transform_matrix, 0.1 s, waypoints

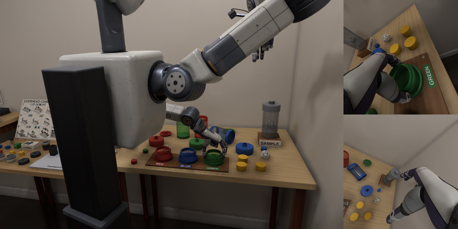R 524 -339 1303, 0 0 -100, 100 0 0, 96, tips 15 -12 123, 24 105 124, 6 106 125, -10 40 67, -21 38 61. L 446 -181 862, 0 0 -100, -50 87 0, 72, tips 15 -4 125, 24 -91 125, 6 -91 125, -10 -43 56, -22 -41 51. Base. Camera -520 -517 1391, 83 47 -30, 48 -87 -5
right matrix: -0.001 1.000 -0.001 0.524 1.000 0.001 0.001 -0.339 0.001 -0.001 -1.000 1.303; gripper: 0.096; thumb: 0.015 -0.012 0.123; index: 0.024 0.105 0.124; middle: 0.006 0.106 0.125; ring: -0.010 0.040 0.067; little: -0.021 0.038 0.061
left matrix: -0.867 -0.498 0.002 0.446 -0.498 0.867 -0.001 -0.181 -0.001 -0.002 -1.000 0.862; gripper: 0.072; thumb: 0.015 -0.004 0.125; index: 0.024 -0.091 0.125; middle: 0.006 -0.091 0.125; ring: -0.010 -0.043 0.056; little: -0.022 -0.041 0.051
base: 0.000 0.000 0.000

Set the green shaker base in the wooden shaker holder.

right matrix: -0.001 1.000 -0.001 0.520 1.000 0.001 0.001 -0.342 0.001 -0.001 -1.000 1.293; gripper: 0.078; thumb: 0.015 -0.001 0.124; index: 0.024 0.090 0.125; middle: 0.006 0.094 0.125; ring: -0.010 0.041 0.066; little: -0.022 0.040 0.060
left matrix: -0.867 -0.499 0.003 0.446 -0.499 0.867 -0.003 -0.181 -0.001 -0.004 -1.000 0.861; gripper: 0.059; thumb: 0.014 -0.004 0.125; index: 0.024 -0.090 0.125; middle: 0.006 -0.090 0.125; ring: -0.010 -0.041 0.057
